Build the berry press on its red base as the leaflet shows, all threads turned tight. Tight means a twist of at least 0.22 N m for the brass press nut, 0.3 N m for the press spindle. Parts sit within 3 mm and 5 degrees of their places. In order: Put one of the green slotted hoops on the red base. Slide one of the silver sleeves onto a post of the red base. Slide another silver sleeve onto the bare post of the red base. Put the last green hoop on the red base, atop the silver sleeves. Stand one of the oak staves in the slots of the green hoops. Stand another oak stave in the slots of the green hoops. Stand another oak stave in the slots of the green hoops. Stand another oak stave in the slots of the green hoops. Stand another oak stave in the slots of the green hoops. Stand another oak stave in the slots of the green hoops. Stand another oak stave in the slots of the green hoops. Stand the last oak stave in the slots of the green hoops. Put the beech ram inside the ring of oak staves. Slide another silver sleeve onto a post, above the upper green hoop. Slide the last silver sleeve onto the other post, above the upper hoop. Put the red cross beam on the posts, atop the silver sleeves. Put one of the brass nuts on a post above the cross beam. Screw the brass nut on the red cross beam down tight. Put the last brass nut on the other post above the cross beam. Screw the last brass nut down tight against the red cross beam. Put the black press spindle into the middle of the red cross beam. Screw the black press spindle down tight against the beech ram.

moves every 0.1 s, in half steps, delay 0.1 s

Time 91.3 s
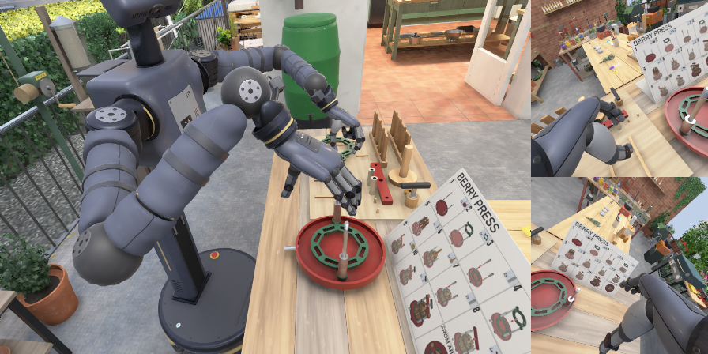C537 R515590354500600500596500472096t515488623i521606624m504606625r487607622l472604602e433585324 L552637466493596472402498520040t515481625i524427626m506425625r490460566l478461560e503586560

L534546608515484499500t500500499i500502500m500502500
L532546608515484499500t500494499i500504499m500503499r500500498l501500499
L532548608515484499500t500498500i500501500m500501500r500500499l501500500
L534548608515484499500i500499500r500500501
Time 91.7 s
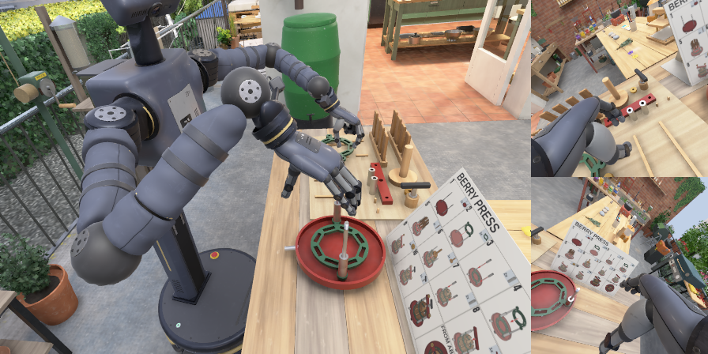C537 R515590354500600500596500472096t515488623i521606624m504606625r487607622l472604602e433585324 L560647490496598482400498508033t515478624i524430625m506429625r490460565l479461559e495586569

L534546608515486499500r500500501
L532546608515486499500m500499500e478496520
L532546606513486498500e483496515
L534546606511486498500
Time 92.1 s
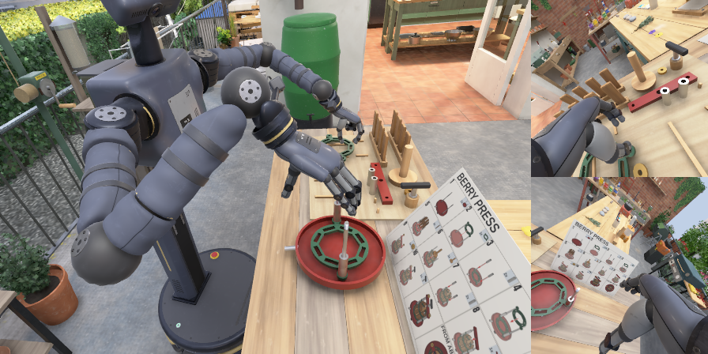C537 R515590354500600500596500472096t515488623i521606624m504606625r487607622l472604602e433585324 L567657513499600492400498497036t515479624i524428625m506428625r490460566l479461560e490585574

L532548608511488498500
L529544601511490498500
L526538588508492500500
L521536569504494499500
